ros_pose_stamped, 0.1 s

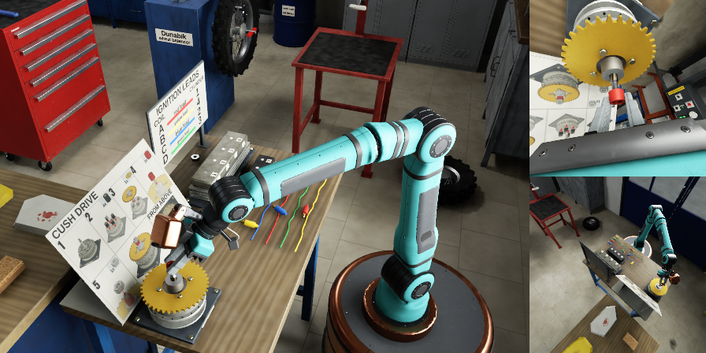R 837 -22 167, 67 -9 -73, 13 99 0, 25. Base. Camera 981 786 1055, -34 -71 -62, -90 43 0
pose: {position: {x: 0.8365, y: -0.0217, z: 0.1667}, orientation: {x: 0.062, y: 0.929, z: -0.024, w: 0.364}}
gripper: {position: 0.0250}
base: {forward: 0.0000, left: 0.0000, turn_left: 0.000}

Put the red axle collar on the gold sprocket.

pose: {position: {x: 0.8362, y: -0.0221, z: 0.1533}, orientation: {x: 0.061, y: 0.929, z: -0.024, w: 0.364}}
gripper: {position: 0.0002}
base: {forward: 0.0001, left: 0.0001, turn_left: 0.000}
